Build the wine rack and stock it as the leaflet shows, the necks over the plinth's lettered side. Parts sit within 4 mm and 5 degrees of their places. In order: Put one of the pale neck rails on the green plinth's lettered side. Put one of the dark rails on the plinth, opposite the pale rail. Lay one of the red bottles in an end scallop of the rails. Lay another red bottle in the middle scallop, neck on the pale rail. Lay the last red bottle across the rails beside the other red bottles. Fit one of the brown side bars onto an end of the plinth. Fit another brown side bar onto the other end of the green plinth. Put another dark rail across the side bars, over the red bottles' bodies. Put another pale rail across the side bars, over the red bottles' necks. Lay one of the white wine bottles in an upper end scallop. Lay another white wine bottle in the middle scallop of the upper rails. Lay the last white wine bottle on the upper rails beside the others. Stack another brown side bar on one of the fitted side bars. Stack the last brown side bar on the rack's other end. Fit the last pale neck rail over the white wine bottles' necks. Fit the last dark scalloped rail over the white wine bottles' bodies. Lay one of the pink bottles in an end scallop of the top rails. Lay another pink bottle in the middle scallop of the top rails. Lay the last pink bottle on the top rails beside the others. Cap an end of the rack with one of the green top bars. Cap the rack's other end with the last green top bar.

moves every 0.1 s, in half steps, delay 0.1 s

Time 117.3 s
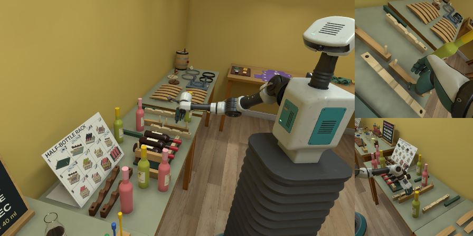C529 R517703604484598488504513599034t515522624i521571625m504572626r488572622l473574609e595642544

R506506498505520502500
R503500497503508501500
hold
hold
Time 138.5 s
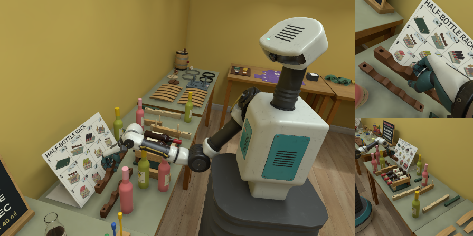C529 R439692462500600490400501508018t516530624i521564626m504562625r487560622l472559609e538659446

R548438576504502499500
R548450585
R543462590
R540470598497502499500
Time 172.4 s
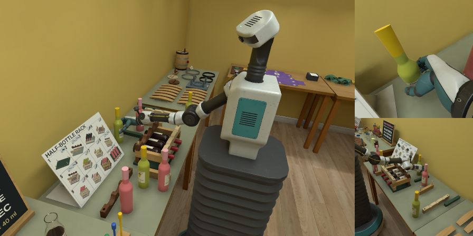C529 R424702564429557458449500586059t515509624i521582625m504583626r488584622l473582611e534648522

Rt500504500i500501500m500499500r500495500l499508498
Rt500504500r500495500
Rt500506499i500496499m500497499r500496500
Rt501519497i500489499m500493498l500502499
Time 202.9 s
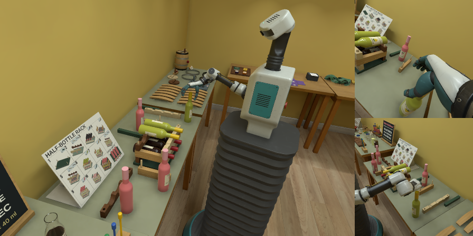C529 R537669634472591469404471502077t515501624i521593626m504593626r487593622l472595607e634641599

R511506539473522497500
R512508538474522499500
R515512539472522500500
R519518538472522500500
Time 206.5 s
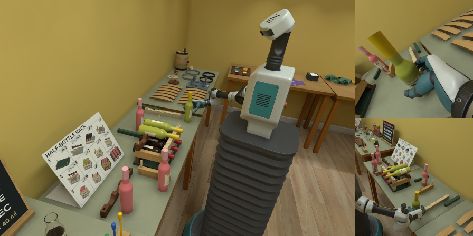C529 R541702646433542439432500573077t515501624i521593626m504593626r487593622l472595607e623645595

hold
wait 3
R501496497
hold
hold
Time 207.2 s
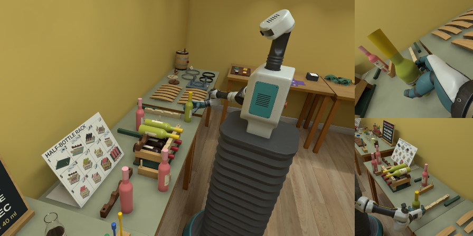C529 R541702646433542439432500573077t515501624i521593626m504593626r487593622l472595607e623645595

hold
Rt500505500i500496500m500495500r500495500l501489502
hold
Rm500495500r500495500l500491501
Rt500504500i500496500m500495500r500495500l500494500
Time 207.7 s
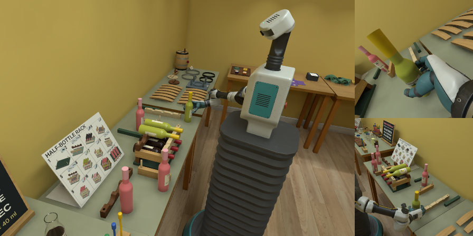C529 R541702646433542439432500573070t515504624i521590626m504589626r487589622l473586609e623645595

Rt500504500m500495500r500495500l500494500
Rt500504500i500496500m500495500r500495500l500494500
Rt500504500i500496500m500495500r500495500l500494500
Rt500504500i500496500m500495500r500495500l500494500
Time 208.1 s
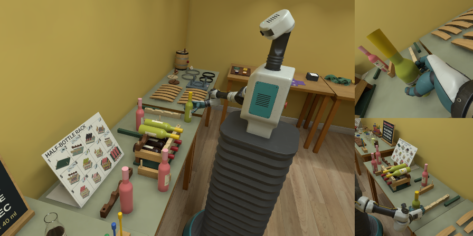C529 R541702646433542439432500573061t515509624i521586626m504584626r487584622l473578609e623645595

Rt500504500i501496500m500499500r500495500l500494500
Rt500504500i501495500r500495500l500495500
Rt500499500i500495500r501500500l500495500
Ri500495500r500501500l500495500
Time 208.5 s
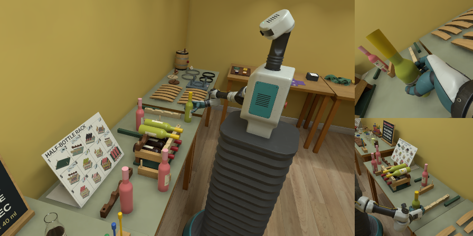C529 R541702646433542439432500573055t515511624i521581626m504582626r487579622l472571609e623645595

Rt500513499i500495499m500496499r500498500l500507500
Rt502528495i500489498m500492498l500509500
Rt503538491i499483497m500490498r500495499
Rt502535491r500495499
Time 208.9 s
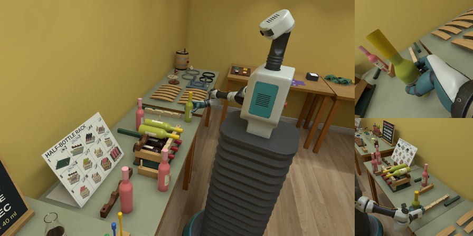C529 R541703646434542439432500573052t515512624i521579625m504580625r487579622l472574609e623645595

Rt502536491i499481497m500488498l500499500
Rr501495499l500498500
R501492497i500480496
R501488497
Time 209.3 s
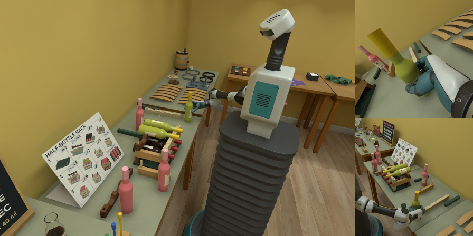C529 R541702646433542439432500573051t516514624i521579625m504580625r487578621l472576609e623645595

R501482497
R499470496
R500460496
R500452496
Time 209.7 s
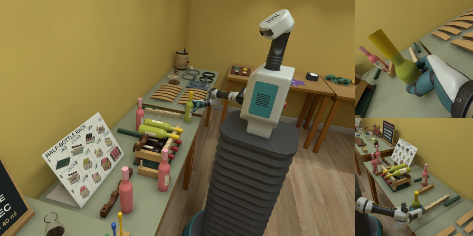C529 R541701646434543439432500574051t514513624i521578625m503580626r487579621l472575609e626646595

R503450497
R501456497
R501470497
Rt505536490i499481496
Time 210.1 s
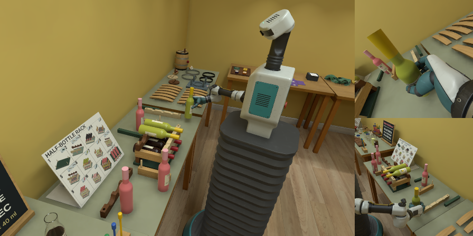C529 R541693646434543439432500574051t514513624i521578625m503580626r487579621l472575609e633646595

hold
hold
hold
R497472493513490499500
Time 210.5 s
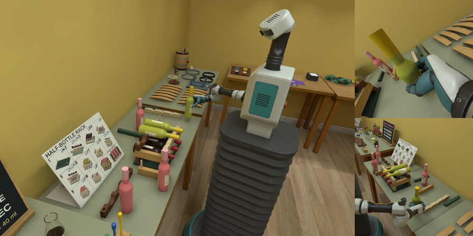C529 R541691646433542439432500574050t514514624i521578625m503580626r487579621l472575609e634645595

R491454488526482496500
R487442488533480496500
R488446485533480496500
R488444485531478497500
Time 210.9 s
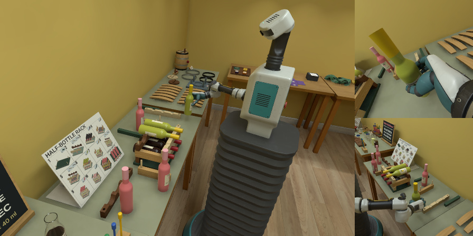C529 R539685644441553439425491566050t515514624i520579625m503580626r488579621l472575609e635644596

R488444485533478496500
R488444485533480496500
R489444483533480498500
R491444482533480498500
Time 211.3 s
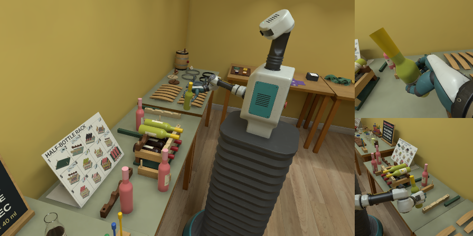C529 R537675642451568446416479549051t515514624i520579625m503580626r488578621l472575609e636642598

R491444482533480498500
R491446482533482496500
R490444480533482498500
R490444480533480498500
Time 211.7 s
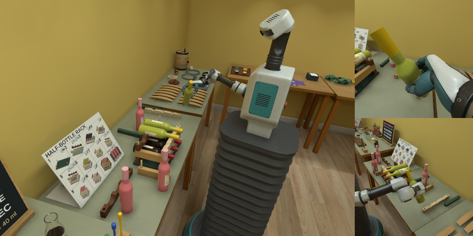C529 R535666639460581458409471531050t516514624i521578625m503580626r488578621l472575609e636640600

R492444479533480498500
R494446479533480498500
R495450481532482499500
R497464486519490499500
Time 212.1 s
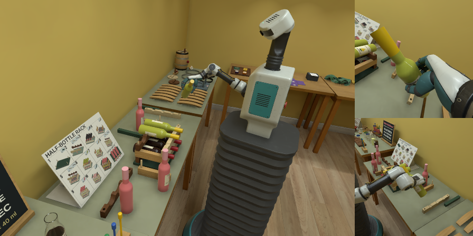C529 R533656636466590474406468510050t516513624i521578625m503579626r488578621l472575609e634639601

R500482494506496500500t501536490m501489497r499496500
hold
hold
hold
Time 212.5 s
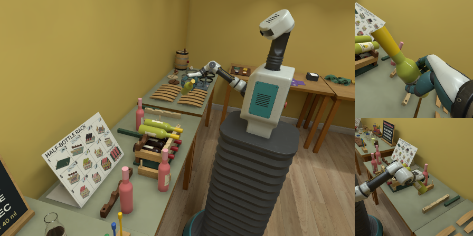C529 R533653635468593480405468502050t517513624i521578625m503579626r487577622l472575609e633638601

Rt500536490m501489497
R500492494
hold
hold
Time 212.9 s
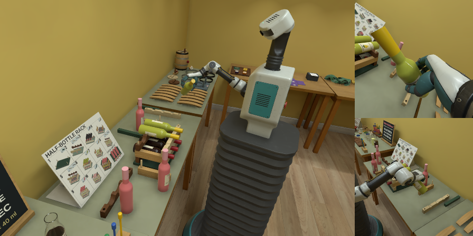C529 R533653635468593480405468502050t516513624i521578625m504579626r487577622l472575609e633638601

hold
B500501503
Rt499536490r501496499 B498504512
B496509525
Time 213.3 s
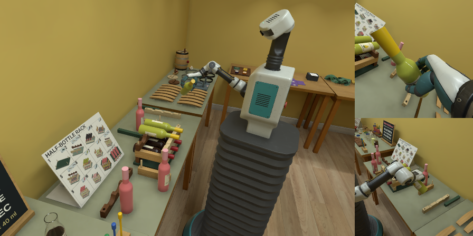C529 R532653634468592479405468502050t516513624i521578625m504579626r487577622l472575609e633639601

B494513539
B493517550
B491521560
B489524567
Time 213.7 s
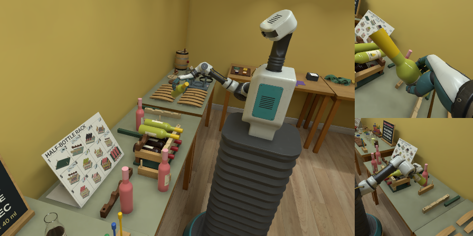C529 R514653617471592475406468490051t514513624i521578625m504579626r487578621l472575609e621639597

B488525573
B487526577
B488525576
R504494500 B488525575
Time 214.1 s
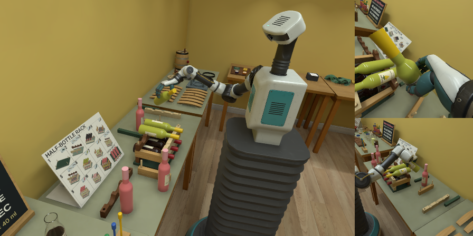C529 R490653581477593470410468470051t514513624i521578625m504580626r487578621l472575609e599639586

B489524570
Rt502536491i500482497 B490522564
B491518555
B493515544
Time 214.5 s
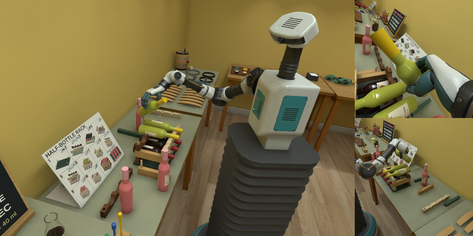C529 R474653544484593466418468452051t514513624i521578625m504580626r487578621l472575609e580639571

B495511532
B497506518
hold
hold
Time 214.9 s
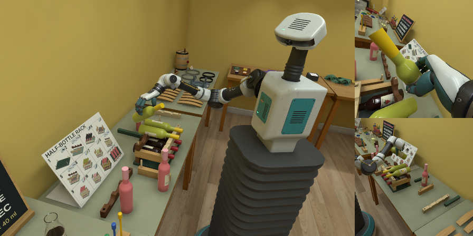C529 R471653529486593465422468446051t514513624i521578625m504580626r487578621l472575609e572638562

hold
Rt503537491r500496500
hold
hold
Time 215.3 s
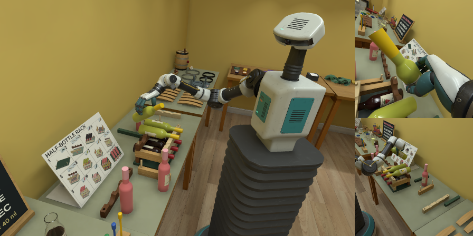C529 R470653530486592464422468446051t514513624i521578625m504580626r487578622l472575609e572639562

hold
hold
hold
R507506491511492506500
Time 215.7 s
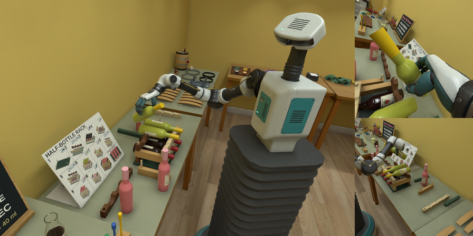C529 R471653529486593465422468446051t515513625i521578625m504580626r487578622l472575609e572639562

R512520482522484513500
R515528477527480515500
R515528477527480515500
R516528479525480516500
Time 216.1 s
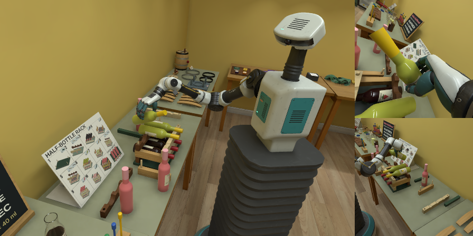C529 R472659527481596477432471433051t515513625i521578625m504580626r487578622l472575609e572642559

R516528479525480516500
R516528481525480516500
R516528481527480515500
R516528481527480515500
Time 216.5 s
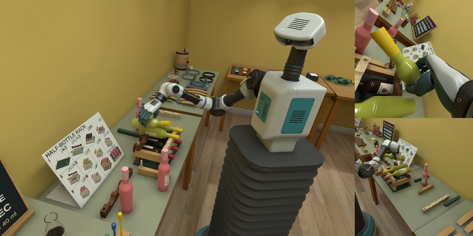C529 R475666524472596492446477419051t516513625i521578626m504580626r487578622l472575609e575648554

R518528480527480513500
R517528483525480514500
R516530485525480516500
R515532488527480515500
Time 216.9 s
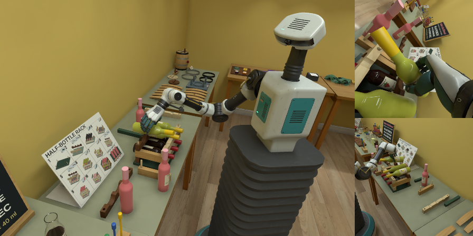C529 R477674521463593505460489409051t516514625i521579626m504580626r487578622l472575609e578654548

R513532491525482514500
R508518493516488509500t499536490i499481496r500495499
hold
hold
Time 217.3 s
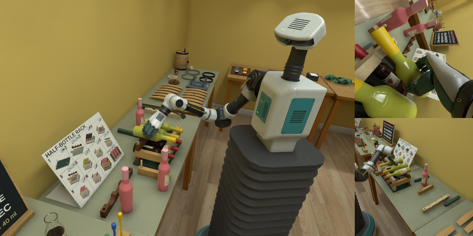C529 R479680520454588514471500404050t517514625i521579626m504580626r487577622l472575609e581659542

hold
hold
hold
R502502499499498503500
R502514499499496503500
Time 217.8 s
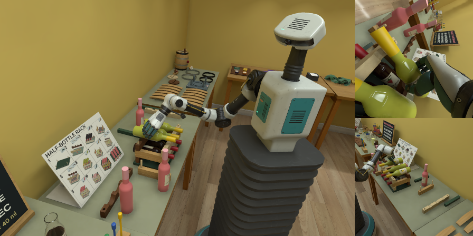C529 R478680520454588514471500404050t517514625i521579625m504580626r487577622l472575609e581659542

R503520501
R502518499
R503516497
R503512497t498536490m501488497
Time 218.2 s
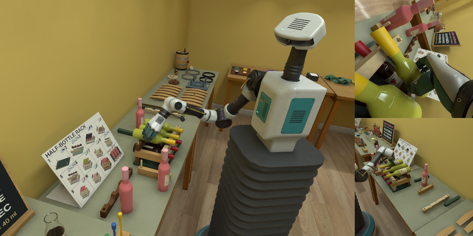C529 R478686520453588512473499404050t517514625i521579625m504580626r487577622l472575609e582659541

R503508497
R504504499
hold
R503494497
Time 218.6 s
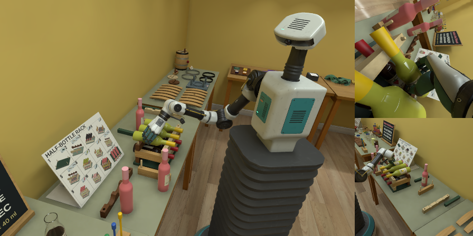C529 R478689520453588512473499404050t516514625i521579625m504580626r487577622l472575609e583660540

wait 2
R502498499t498528494i500486498m500491498r500497500
Rt499510499i500495499m500497499r500499500
Rt500499500i500501500m500501500r500501500l500501500
Rt500497500i500503500m500503500r500503500l500504500
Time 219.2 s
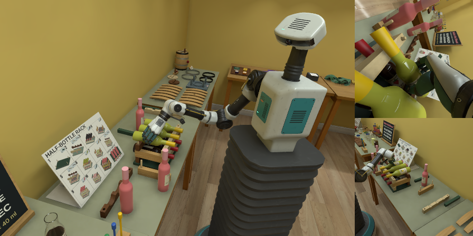C529 R478689520453587512473499404052t516513625i521579625m504580626r487578622l472575609e583660540

Rt500495500i500505500m500505500r500505500l500506500
Rt499490499i500511500m500511500r500510500l501511500
Rt499492500i500508500m500506500r500508500
Ri500503500m500502500l500508500
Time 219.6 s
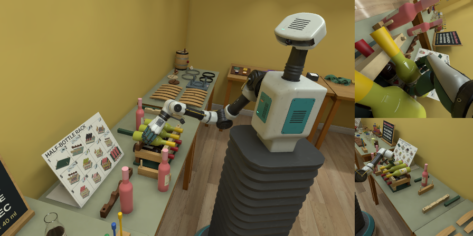C529 R478689520453587512473499404065t515509625i521588626m504589626r487586622l473584609e583660540

R502492499i500498500
R503470501t500496499
R503444501
R503430492500500496500
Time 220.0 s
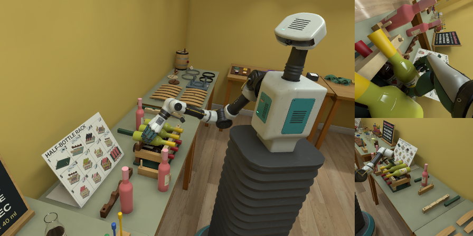C529 R478687520453587513473499404068t515505625i521588626m504588626r487588622l472590609e582660541

R502432478499498487500t500505500i500495500m500494500r501494500l500495500
R502452444497496480500t500513501i500489500m500488500r501488500l500489500
R504476411494494474500t500514501i500489500m500488500r500488500l500489500
R508512403493494471500t500512500i500488500m500489500r500489500l500490500
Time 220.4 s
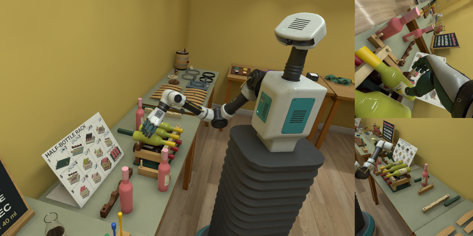C529 R479674513462592510475500403055t515511625i521580626m504580626r488580622l472581609e575658538

R511540406493494471500t500509500i500494500r500495500l500495500
R517560421494494472500t500499499i500498499m500498499r500496500l500497500
R518572431493494475500t500507499i500494499m500496499l500499500
R520580441493494477500t500503500i500499500m500499500
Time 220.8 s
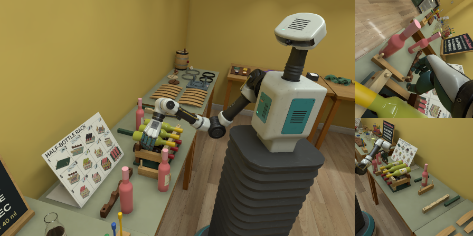C529 R482682495480598505479501402038t515520625i521572625m504572626r488573622l472575609e568661517

R519584450496496478500t501508499i500496500m500497500
R518580468497498480500t500499500i500501500m500501500
R516566485497498486500t500499500i500501500
R511538496
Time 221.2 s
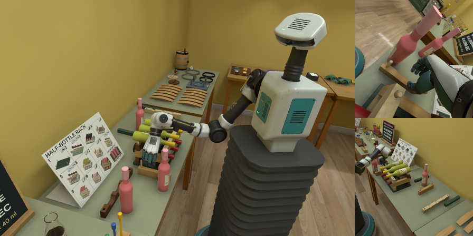C529 R487702485498600501482500402031t515524624i521569625m504571625r487572622l472574609e567661507

hold
hold
R502496499
hold
hold
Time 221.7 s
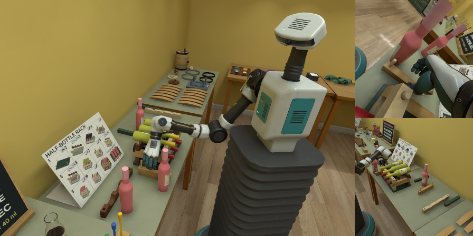C529 R487705485499600500482500402033t515523624i521571625m504571625r487572622l472574609e567662507

hold
R500498500
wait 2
R502496499
hold
R504506499499500498500
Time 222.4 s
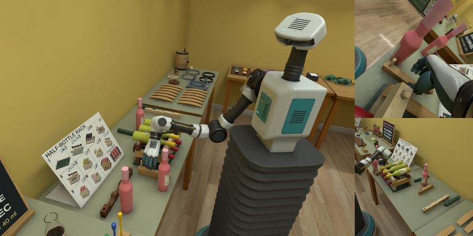C529 R487706485499600500482500402033t515523624i521571625m504571625r487572622l472574609e567662507

R503526497
R503536497
R504534499
R502524499
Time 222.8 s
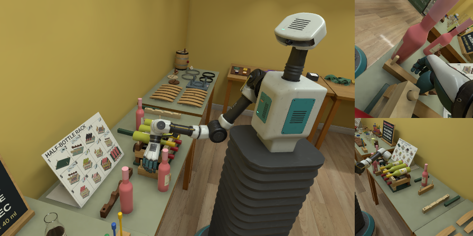C529 R487711485500600500482500402033t515523624i521571625m504571625r487572622l472574609e567661507

R502518499
R501510497
hold
hold
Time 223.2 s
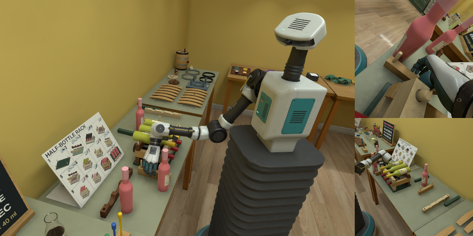C529 R487715485500600500482500402033t515523624i521571625m504571625r487572622l472574609e567661507

hold
Rt500504500i500496500m500495500r500494500l500495500
hold
Rt500504500i500496500m500495500r500494500l500495500
Rt500504500i500496500m500495500r500494500l500495500
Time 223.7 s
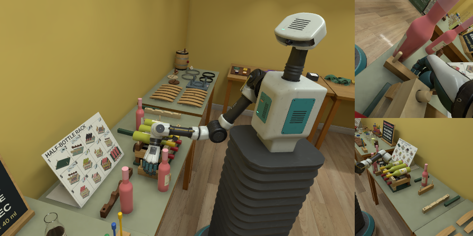C529 R487715485500600500482500402026t515526624i521567625m504567625r487566622l472570609e567661507

Ri500496500m500495500r500494500l500494500
Rt500504500i500501500m500495500r500494500l500494500
Rt500501500i500499500m500500499r500497500
Rt501511497i499495499m500499499r500498499
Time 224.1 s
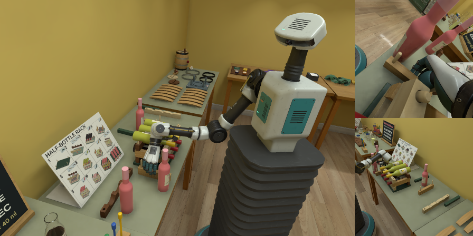C529 R487715485500600500482500402022t515528625i521566625m504563626r487561622l472563609e567661507

R502498499t502521493i499489497m500496498
Rt502526490i499486495m500493497r500497499
Rr501496498
Ri500485495m500492497r501495498l500498500
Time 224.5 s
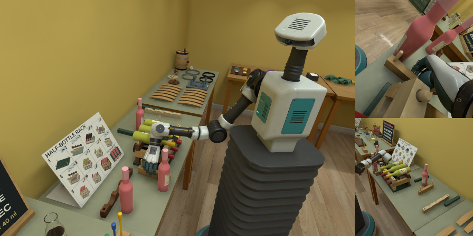C529 R487715485500600500482500402018t516531624i520565625m504563625r487561622l472562609e567661507

R502494499
R502490499t501524491r500496499
R502484499m501493498r500497499
R501474497
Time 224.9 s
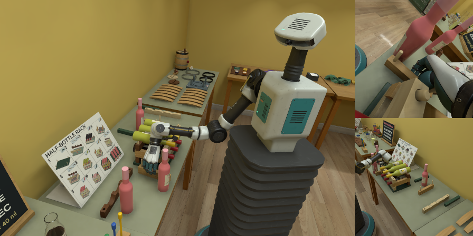C529 R487715485500600500482500402018t516531624i521565625m503563625r487560622l472560609e567661507

R501466497
R501458497
R504458499
R502464499
